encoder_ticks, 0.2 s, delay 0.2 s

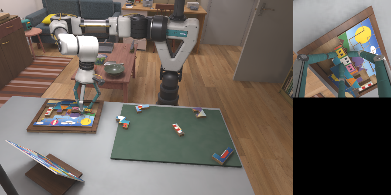R joints 100 75 -89 114 -98 94 -93, 468 -361 36, 11 -14 -98, 65 -74 17, 29, tips 0 -21 199, 19 12 199, -17 9 199. Torso joints 276. Base. Camera 1127 24 615, -81 -13 -58, -18 98 4
3182,2902,1032,3346,937,3117,993,29,0,-21,199,19,12,199,-17,9,199,276,0,0,2048

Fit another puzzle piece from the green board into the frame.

3182,2902,1032,3346,936,3118,994,35,0,-23,199,22,13,199,-19,10,199,276,0,0,2048
